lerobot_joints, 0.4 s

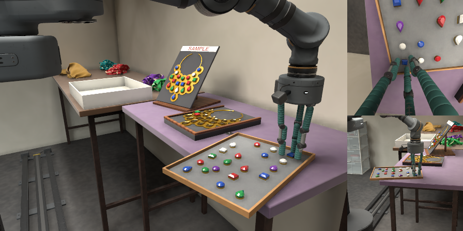R joints 27 -5 89 32 -19 70 -92, 666 -257 24, -1 1 -100, -77 64 1, 31. Torso joints 840. Camera 98 -652 325, 46 84 -30, 87 -49 -3
{"j1.pos": 26.8, "j2.pos": -4.8, "j3.pos": 88.6, "j4.pos": 32.5, "j5.pos": -19.1, "j6.pos": 70.1, "j7.pos": -91.8, "grip.pos": 24, "t1.pos": 839.9}

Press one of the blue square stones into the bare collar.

{"j1.pos": 26.7, "j2.pos": -4.7, "j3.pos": 88.8, "j4.pos": 32.1, "j5.pos": -19.2, "j6.pos": 70.3, "j7.pos": -91.9, "grip.pos": 11, "t1.pos": 839.9}
